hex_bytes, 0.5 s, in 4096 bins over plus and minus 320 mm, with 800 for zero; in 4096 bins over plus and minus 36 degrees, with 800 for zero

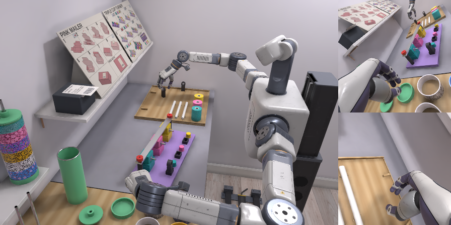R -14 729 1567, -8 99 12, -91 -2 -41, 30, tips 15 24 124, 23 69 126, 7 70 126, -10 40 66, -21 39 60. L -79 689 662, -12 94 32, 31 34 -89, 5, tips 15 -37 124, 24 -57 125, 6 -56 126, -10 -40 66, -22 -39 60. Base. Camera 861, 1 50 87, 100 -1 0

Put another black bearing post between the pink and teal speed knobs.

5C77299027E97AE665AF9800800800800800800800800800800800800800800800800800800800800800F39800800800800800800800800800800800800800800800800800800
